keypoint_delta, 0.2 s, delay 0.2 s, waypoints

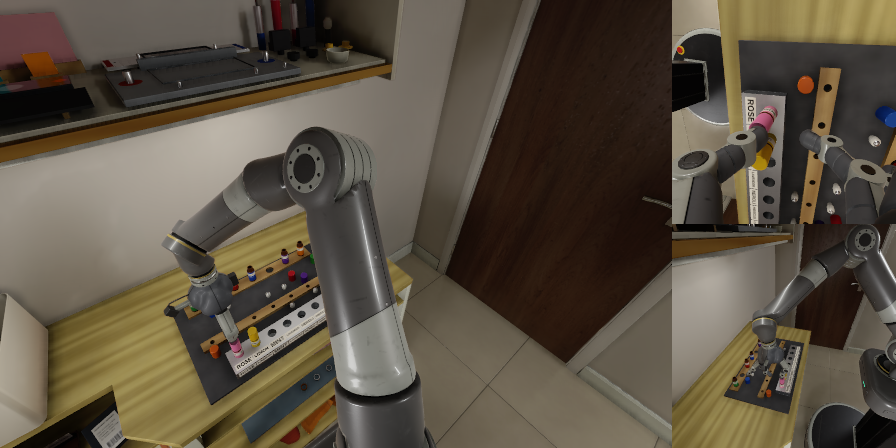R -283 720 436, 9 99 -11, -61 14 78, 34, tips 0 -30 176, 30 124 157, 0 28 178, -30 120 161. Base. Camera 841, 0 65 76, 100 0 0

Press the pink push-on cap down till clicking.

R502519499494501507499498500t500500500i500500500m500499500r500505496 B501500500
